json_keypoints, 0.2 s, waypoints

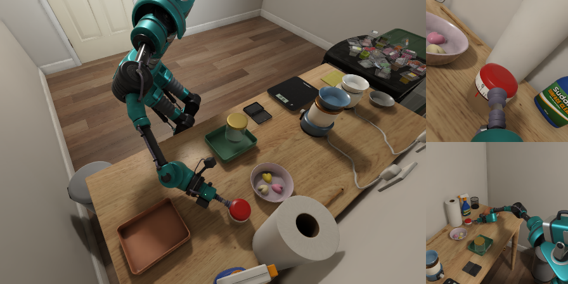R 426 -710 810, 95 -27 -18, -7 -71 70, 0. Camera 394 -907 1357, -8 60 -80, 98 18 3
{"arm": {"points": [312.9, -677.2, 832.1, 427.0, -702.7, 803.5, 425.6, -717.0, 817.4]}}

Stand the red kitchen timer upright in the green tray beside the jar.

{"arm": {"points": [311.6, -677.0, 852.7, 425.8, -702.6, 824.3, 424.3, -716.9, 838.2]}}
